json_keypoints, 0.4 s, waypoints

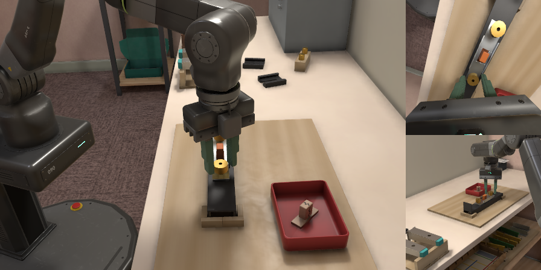R 686 -148 73, -1 0 -100, 65 76 0, 35. Camera 889 -666 482, -35 77 -53, 92 38 -6
{"arm": {"points": [687.2, -148.3, 192.8, 668.6, -169.0, 72.9, 704.3, -127.2, 72.7]}}

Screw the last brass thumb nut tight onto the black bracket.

{"arm": {"points": [686.1, -149.3, 193.0, 673.3, -164.0, 73.0, 699.2, -133.6, 73.1]}}
